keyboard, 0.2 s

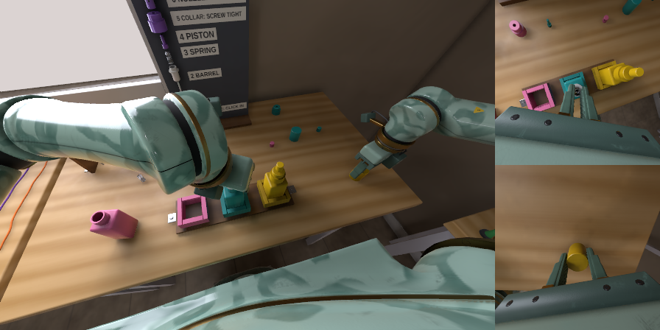R 336 414 266, 0 100 -1, 88 0 48, 34. L -37 302 176, 12 93 36, 96 -1 -28, 12. Base. Camera 445, 0 82 57, 100 0 0

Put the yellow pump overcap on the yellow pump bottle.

R> x34 L> f2 z18
